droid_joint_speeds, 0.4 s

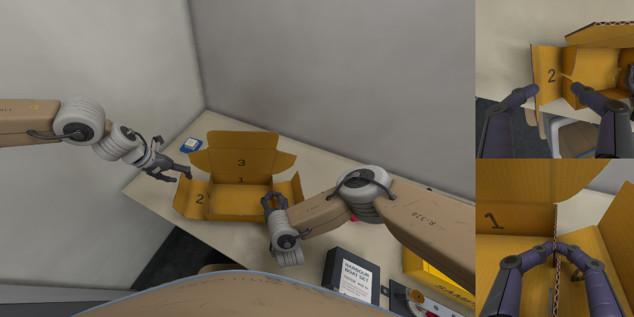R joints 57 2 -128 89 -67 -98 -74, 396 -130 56, 91 -1 -42, -1 -100 -1, 0, tips 0 -7 145, 0 6 146. L joints 93 42 -113 109 -47 -5 -115, 403 192 158, 18 -34 -92, -1 -94 35, 43, tips 0 30 145, 0 -30 146. Torso joints 597. Base. Head 0 52. Camera 91 2 659, 62 0 -79, 0 -100 0

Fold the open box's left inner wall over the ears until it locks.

[0.00, 0.00, -0.01, -0.01, 0.00, 0.01, 0.01, 1.00, 0.000, 0.000, 0.000, 0.000, 0.000, 0.000, -0.23, 0.30, -0.12, -0.48, 0.52, 0.49, -0.61, 0.65, 0.000, 0.000, 0.000, 0.000, 0.000, 0.000, 0.002, 0.000, 0.000, 0.000, 0.00, 0.00]
